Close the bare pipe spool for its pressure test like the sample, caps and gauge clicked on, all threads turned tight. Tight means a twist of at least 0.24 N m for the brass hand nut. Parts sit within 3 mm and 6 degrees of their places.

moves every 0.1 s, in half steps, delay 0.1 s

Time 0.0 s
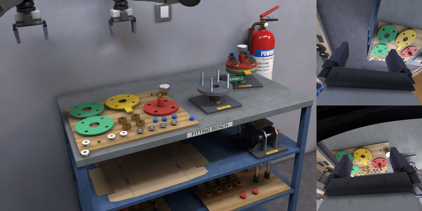C526 R454590634500600500593500537094e532543609 L371577568500600500593500537094e370535486

hold
R502500499
R508502497500496500500e509508495
R522504495499490503500e522520484
R538508494499484504500e538532475
R556510496499480504500e550540467
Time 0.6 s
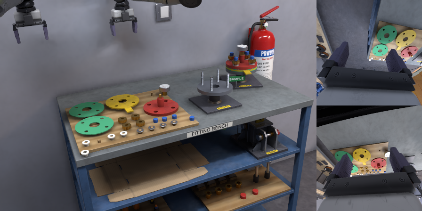C526 R456590634499600500591501541094e534545608 L371577568500600500593500537094e370535486

R575510498501478504500e561548456
R593508501505476503500e573550446
R611506503506476500500e578546438
R625504507509476497500e582540435
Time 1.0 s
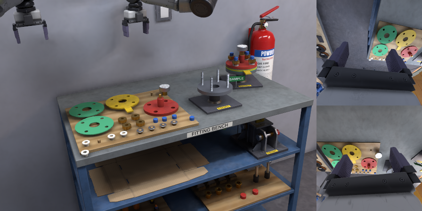C526 R472592633496600501583503555094e547555599 L371577568500600500593500537094e370535486

R631500507512478492500e582532435
R632496505513482487500e576524437
R625492501510484486500e569516441
R607488498508486487500e558510451
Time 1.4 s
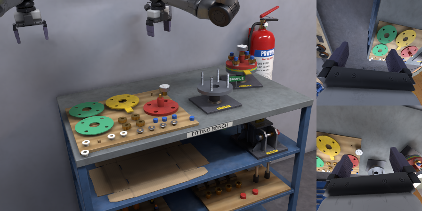C526 R500591634500600508573494568094e565562584 L371577568500600500593500537094e370534486

R585488497506490487500e544506462
R554492499505494490500e528502476
R525496500e513502489
hold
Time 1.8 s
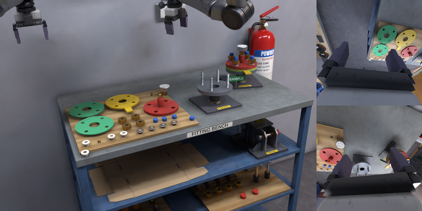C526 R519589634508599514566485573094e575564576 L372577568500600500593500537094e371534486

R500500500
hold
hold
B500497501
B500487502
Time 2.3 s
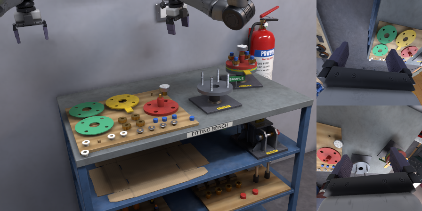C526 R520589634508599514566484573094e576564576 L371577568500600500593500537094e370535486

B500473505
B500459507
B499448509
B499442511
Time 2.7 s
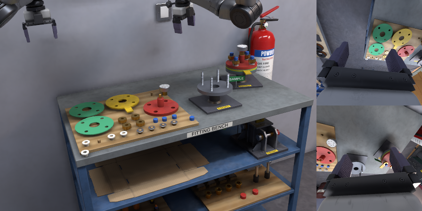C526 R530589639508599514565484574094e584564581 L383577570500600500592500539094e380535488

B499440511
B498441511
B498445510
B498454509
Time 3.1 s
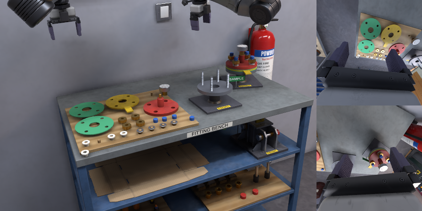C526 R550589649508599514562484577094e606564592 L406577576500600500591500542094e406535493

B498466506
B499479504
B499492502
hold
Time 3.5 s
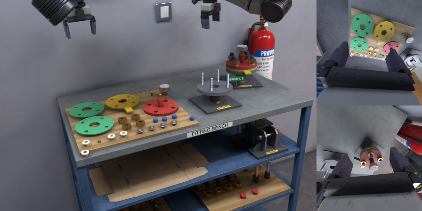C526 R561589655508599514561484578094e620564600 L418577579500600500590500544094e421535497

hold
hold
hold
hold
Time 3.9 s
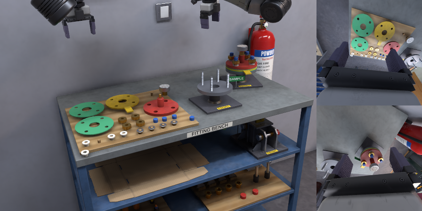C526 R560589654507599514561484578094e620564600 L417577578500600500590500544094e421535497

hold
L501498489
L503504476500500500480
L501532453
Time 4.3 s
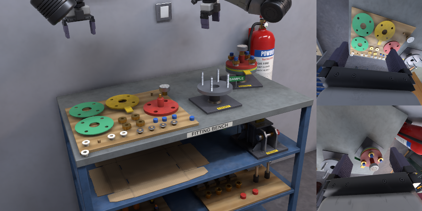C526 R560589654507599514561484578094e620564600 L417577576500600500590500544094e421534496

L502562436500502500500
L504578429
L504584429500502500500
L504586431500504500500
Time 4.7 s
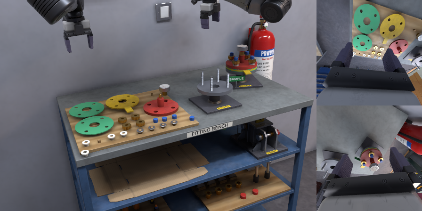C526 R560589654507599514561484578094e620564600 L418590563500600500590500543074e424532484

L504586431
L504586431500502500500
L504586431500502500500
L504586429500504500500
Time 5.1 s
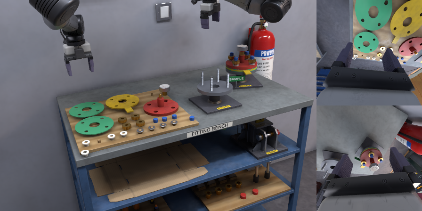C526 R560589654507599514561484578094e620564600 L418607550500600500591500541074e429531475

L504586431
L505588433501502502500
L506588435501502502500
L503586440500502500500
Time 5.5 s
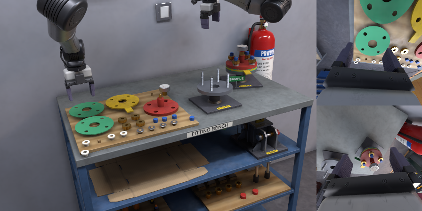C526 R560589654507599514561484578094e620564600 L419629533500600500592500539074e435534469

L503584444500502500500
L501566464
L502546480
L501524496
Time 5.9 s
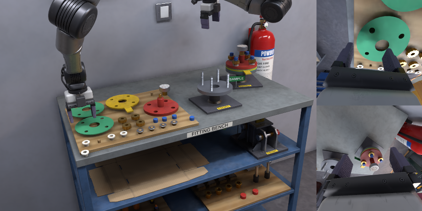C526 R560589654507599514561484578094e620564600 L420645523500600500593500537074e441540470

L500510500
hold
hold
L500500500
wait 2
L497514499
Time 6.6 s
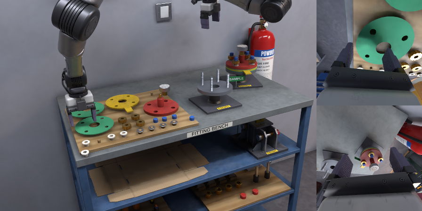C526 R560589654507599514561484578094e620564600 L420647523500600500593500538074e442542471

L494528500
L496530501
L498522501
L499512498
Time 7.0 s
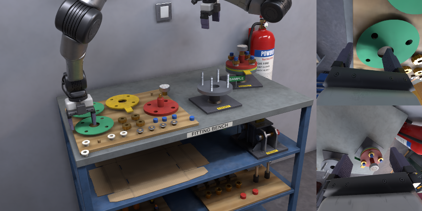C526 R560589654507599514561484578094e620564600 L419652523500600500593500538074e444545474

L500504500
hold
L500500500500500500472
hold
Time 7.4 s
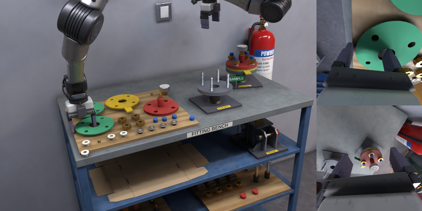C526 R560589654507599514561484578094e620564600 L419654523500600500593500538074e444546475

hold
hold
hold
hold
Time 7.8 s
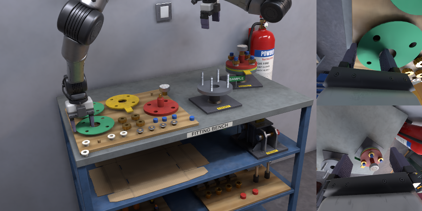C526 R560589654507599514561484578094e620564600 L419654523500600500593500538054e444546475

hold
hold
L503486501
L509470503
L534456512
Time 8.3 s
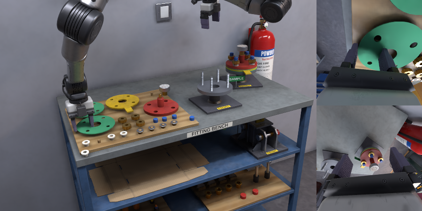C526 R560589654507599514561484578094e620564600 L419653523500600500593500538053e444545474

L562448522
L580452530
L587460534
L592466537
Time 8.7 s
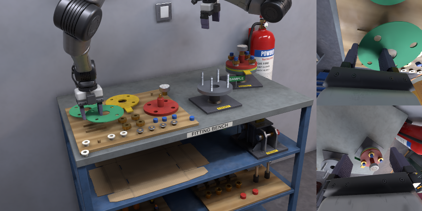C526 R560589654507599514561484578094e620564600 L431642527499600500593501538053e445542468

L594470536
L594472534
L594472536
L594474536
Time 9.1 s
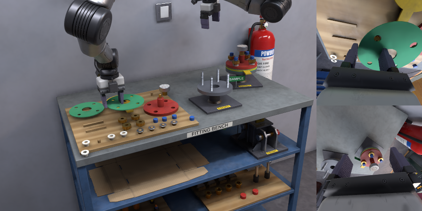C526 R560589654507599514561484578094e620564600 L451635535499600500593500538053e453545465

L595476538
L594476536
L594476536
L594476536
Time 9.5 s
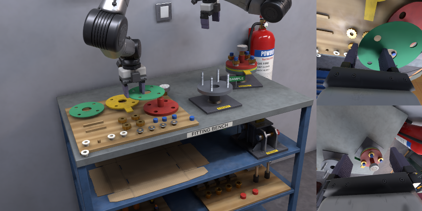C526 R560589654507599514561484578094e620564600 L472630542500600500593500538053e463552467

L594476536
L594476536
L596476535
L596476535
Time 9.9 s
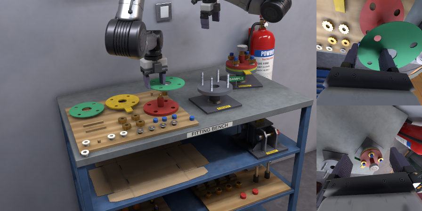C526 R560589654507599514561484578094e620564600 L492624550499600500593500538053e476559472

L594476536
L595478538
L596480535
L596484535
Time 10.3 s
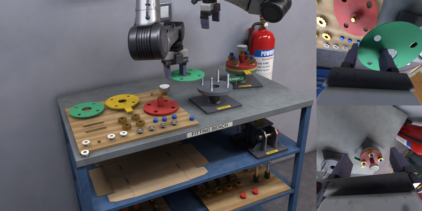C526 R560589654507599514561484578094e620564600 L513619558499600500593500538053e491564480

L594488536
L592496537
L584506531
L558518521
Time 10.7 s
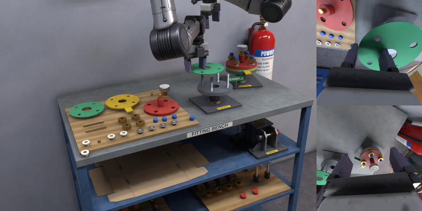C526 R560589654508599514561484578094e620564600 L534617566499600500593500538053e507567489

L529524511
L508518504
L502508499
hold
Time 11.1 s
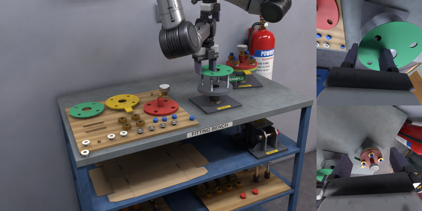C526 R560589654507599514561484578094e620564600 L542621569499600500593501538053e512567493

L499502498
hold
hold
hold
